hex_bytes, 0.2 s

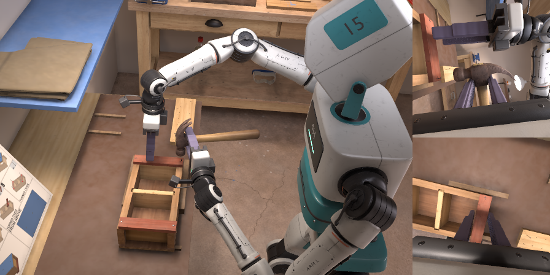R -117 1001 1046, -5 100 -7, -3 7 100, 36. L 2 925 1050, -24 0 97, 1 -100 0, 31. Base. Camera 1974, 4 66 75, 100 -6 0

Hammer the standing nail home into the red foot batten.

7FC7FA7228D48D06BCCCB800800800800800800FFF800800800
